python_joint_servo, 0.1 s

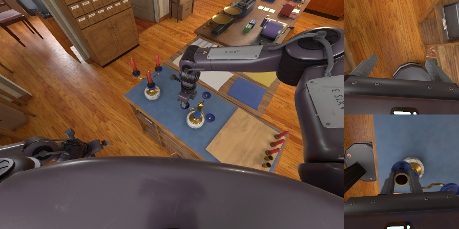R joints 96 11 -117 80 -66 10 -83, 510 -36 976, 0 0 -100, 89 -45 0, 29. L joints 49 107 -105 137 -24 -40 -48, 233 394 922, 25 18 -95, 57 -82 0, 110. Torso joints 850. Base. Camera 120 8 1543, 48 4 -88, 8 -100 0
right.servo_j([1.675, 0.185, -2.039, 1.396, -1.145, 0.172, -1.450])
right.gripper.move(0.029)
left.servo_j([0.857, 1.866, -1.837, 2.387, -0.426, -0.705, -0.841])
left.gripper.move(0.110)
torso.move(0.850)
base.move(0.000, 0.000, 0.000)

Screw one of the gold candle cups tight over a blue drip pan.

right.servo_j([1.634, 0.202, -1.974, 1.385, -1.197, 0.119, -1.139])
right.gripper.move(0.001)
left.servo_j([0.857, 1.866, -1.837, 2.387, -0.425, -0.705, -0.842])
